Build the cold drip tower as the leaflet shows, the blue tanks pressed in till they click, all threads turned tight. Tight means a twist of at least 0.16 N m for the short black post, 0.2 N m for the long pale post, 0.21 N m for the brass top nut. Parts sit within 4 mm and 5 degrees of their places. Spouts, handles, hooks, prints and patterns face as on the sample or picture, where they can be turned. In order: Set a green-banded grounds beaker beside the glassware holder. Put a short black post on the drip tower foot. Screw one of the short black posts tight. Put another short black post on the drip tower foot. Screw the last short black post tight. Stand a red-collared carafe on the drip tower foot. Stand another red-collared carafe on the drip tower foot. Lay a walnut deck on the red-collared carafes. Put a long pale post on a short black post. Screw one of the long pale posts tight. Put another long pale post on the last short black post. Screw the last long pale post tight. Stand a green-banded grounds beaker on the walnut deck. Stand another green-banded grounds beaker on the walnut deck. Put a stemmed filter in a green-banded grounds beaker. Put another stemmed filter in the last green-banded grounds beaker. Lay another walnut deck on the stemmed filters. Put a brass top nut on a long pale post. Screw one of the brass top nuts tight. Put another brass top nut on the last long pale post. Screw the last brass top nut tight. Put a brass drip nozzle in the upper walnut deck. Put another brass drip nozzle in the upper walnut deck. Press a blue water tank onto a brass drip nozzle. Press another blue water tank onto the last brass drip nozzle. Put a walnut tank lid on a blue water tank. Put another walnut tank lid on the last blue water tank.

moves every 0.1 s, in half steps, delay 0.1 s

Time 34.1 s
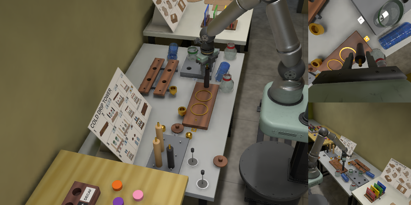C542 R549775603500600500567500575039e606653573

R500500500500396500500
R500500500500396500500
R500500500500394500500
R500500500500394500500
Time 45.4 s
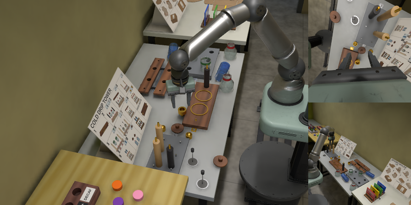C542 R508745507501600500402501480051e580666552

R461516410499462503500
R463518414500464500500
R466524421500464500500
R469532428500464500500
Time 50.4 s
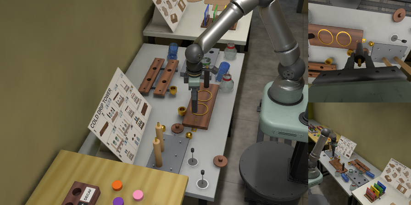C542 R527756539500600500492500400028e600655574

R504522509
R500514500500496500500
R499504498501494502500
hold
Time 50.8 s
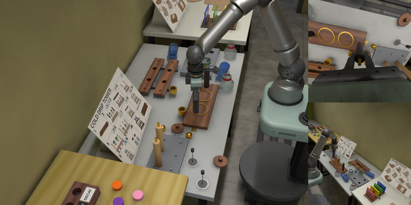C542 R528759541500600500497500400028e599656575

R500500500500498500500
hold
hold
R499508498
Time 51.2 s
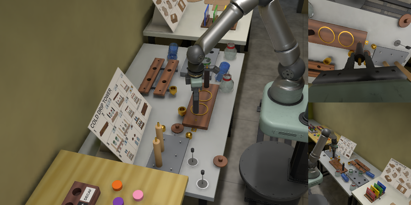C542 R528759541500600500497500400028e599656575

R500520500
R500534500
R501542502
R500538500
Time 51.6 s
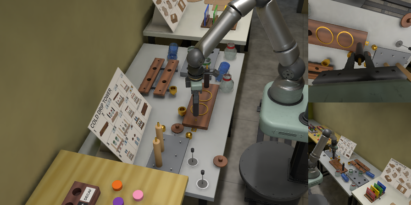C542 R528766541500600500497500400028e595658576

R502528499
R500520500
R500516500
R500514500
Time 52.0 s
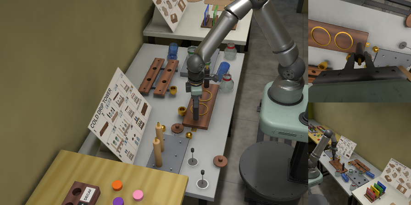C542 R528772541500600500497500400028e592660577

R500510500
R500506500
hold
hold
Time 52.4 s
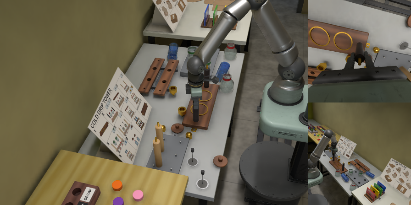C542 R528773541500600500497500400028e591660577

R501500502500546500500
R501500502500592500500
R500500500500606500500
R500500500500606500500
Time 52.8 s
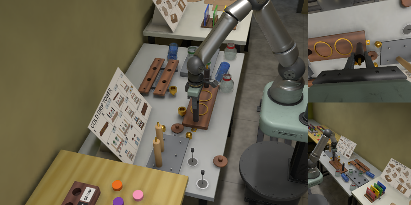C542 R528773541500600500446500416028e592659572

R500500500500606500500
R500500500500606500500
R500500500500606500500
R500500500500606500500
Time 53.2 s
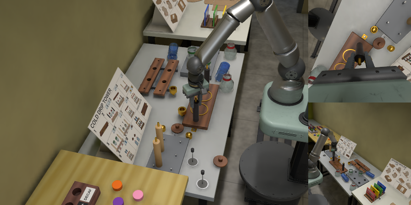C542 R528773541500600500402500482028e594657566

R500502500500606500500
R500502500500608500500
R499502498500608500500
R499502498500606500500
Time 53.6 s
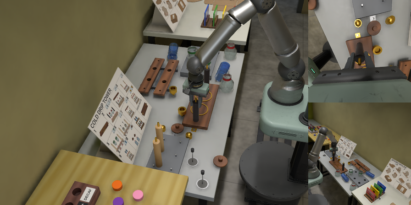C542 R528773541500600500420500560028e595656560

R498502501498606501500
R498502501500606500500
R498502501500606500500
R498502501500606500500
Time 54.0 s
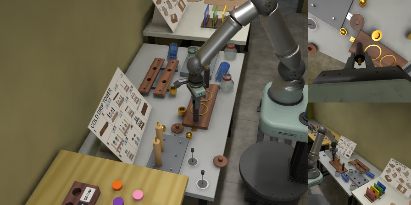C542 R528773541500600500489500599028e595656556

R498502501500606500500
R498502501500608500500
R498502501500608500500
R498502501500606500500
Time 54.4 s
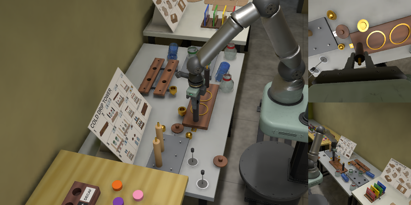C542 R528773540500600500565500576028e596656551

R498502501500606500500
R498502501500608500500
R499502503500606500500
R499502503500606500500
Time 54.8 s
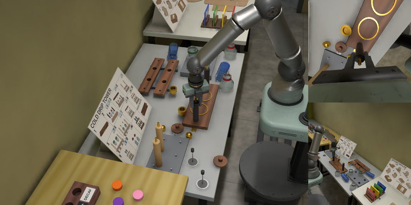C542 R528773540500600500600500505028e597656547

R499502503500608500500
R499502503500608500500
R501502502500606500500
R501502502500606500500
